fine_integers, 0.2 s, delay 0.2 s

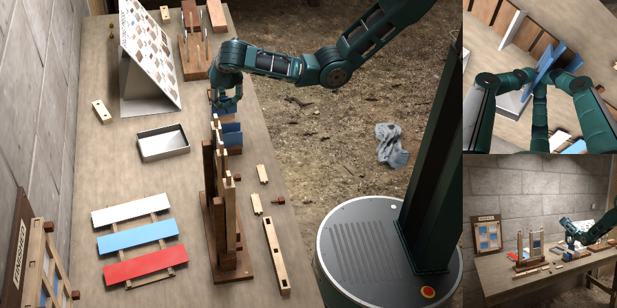R 582 -65 937, 3 -12 -99, -16 98 -12, 3, tips 0 -15 151, 6 4 152, -6 4 152. Base. Camera 662 1165 1926, -6 -72 -70, -100 9 -2
58220,-6455,93729,-2568,31040,-1833,331,0,-1519,15148,637,368,15177,-634,366,15218,0,0,0

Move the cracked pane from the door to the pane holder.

57924,-8979,89778,-1264,31323,-1525,0,0,-1188,14959,55,36,14850,115,-47,14795,4,0,4
